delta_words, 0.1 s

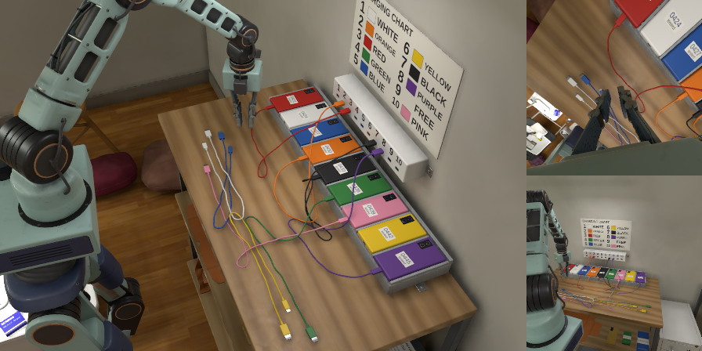R -57 982 1190, 1 100 4, 99 0 -13, 19. Base. Camera 1087, -1 71 70, 100 1 0

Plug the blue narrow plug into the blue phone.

R left 31 down 19 away 20 ccw 7 B500500500
